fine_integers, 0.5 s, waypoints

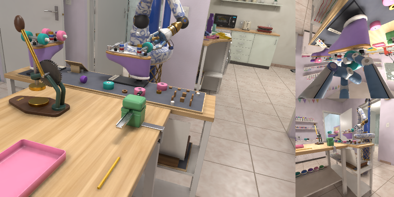R 378 182 996, 62 -55 -56, 79 41 46, 23, tips 0 28 102, 13 7 147, -15 7 148. Base. Camera 1678 587 1246, -88 -26 -39, -32 94 10
37845,18192,99620,13265,17166,-822,2340,0,2824,10221,1296,704,14733,-1462,677,14799,0,0,0

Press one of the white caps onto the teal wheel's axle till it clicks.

38069,18169,99630,13255,17175,-817,881,0,2823,10217,633,584,14329,-284,644,14342,8,0,1
